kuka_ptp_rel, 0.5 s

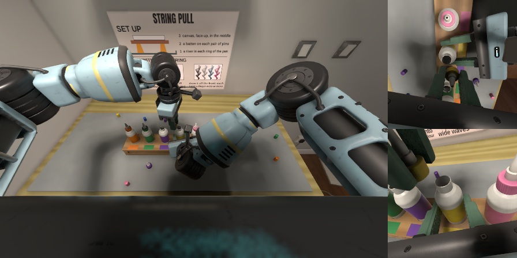R joints 109 -2 -130 111 17 -79 130, 465 60 951, 85 25 -46, 27 -96 -2, 38. L joints 106 24 -91 98 -88 90 153, 457 75 1040, 0 0 -100, -98 19 0, 23. Torso joints 491. Base. Head 0 50. Camera 125 -1 1410, 64 0 -77, 0 -100 0

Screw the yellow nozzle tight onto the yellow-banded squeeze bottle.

R: PTP_REL {A1 0.14, A2 0.07, A3 0.05, A4 0.11, A5 0.01, A6 -0.04, A7 -0.02}
R: GRIP(33.1)
L: PTP_REL {A1 1.21, A2 -2.28, A3 -1.03, A4 -2.79, A5 0.93, A6 -0.86, A7 4.10}
L: GRIP(18.4)
